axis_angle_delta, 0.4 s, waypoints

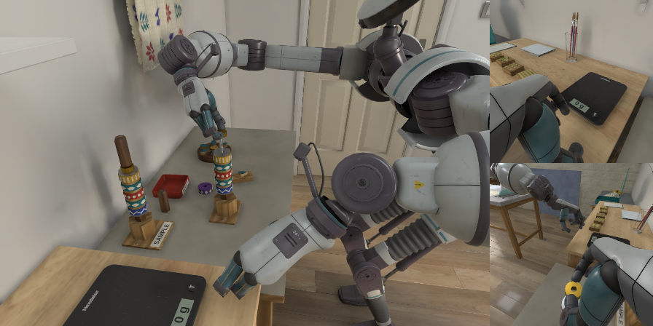R 621 177 266, -48 0 -88, 2 100 -1, 13, tips 25 34 133, 26 80 136, 9 56 79. L 545 556 183, 37 -33 -87, -66 -75 1, 36, tips 23 -19 141, 23 -97 143, 8 -54 93. Camera 516 907 605, 5 -86 -50, -100 -5 -2

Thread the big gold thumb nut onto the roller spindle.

right position: 0.0 0.0 -2.9; rotation: -0.37 -0.92 -0.10 0.5; gripper: 0.0; thumb: 0.1 0.8 -0.3; index: 0.2 -1.0 -0.4; middle: 0.0 0.0 0.0
left position: 0.0 0.0 0.0; gripper: 3.6; thumb: 0.0 0.0 0.0; index: 0.0 -0.1 0.1; middle: 0.0 -0.1 0.0
